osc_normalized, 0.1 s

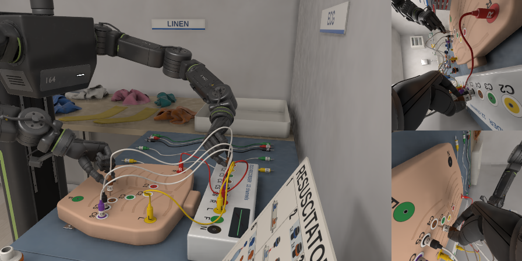R 459 -205 93, 74 -9 -67, 9 99 -4, 2, tips 14 29 105, 13 49 106, 6 38 55, -8 35 50, -18 34 45. L 679 -22 114, 70 -33 -64, 43 90 0, 3, tips 14 -28 104, 13 -49 105, 6 -37 56, -8 -35 50, -18 -35 45. Base. Camera 955 -721 431, -44 85 -30, 89 46 0

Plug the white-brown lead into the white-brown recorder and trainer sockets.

[0.006, 0.002, -0.011, 0.029, -0.024, 0.000, 1.00, 0.000, 0.000, 0.000, 0.000, 0.000, 0.000, 0.000, 0.000, 0.000, 0.000, 0.000, 0.000, 0.000, 0.000, 0.000, 0.002, 0.002, -0.016, 0.013, -0.008, 0.000, 1.00, 0.000, 0.000, 0.000, 0.000, 0.000, 0.000, 0.000, 0.000, 0.000, 0.000, 0.000, 0.000, 0.000, 0.000, 0.000, 0.000, 0.000, 0.000]
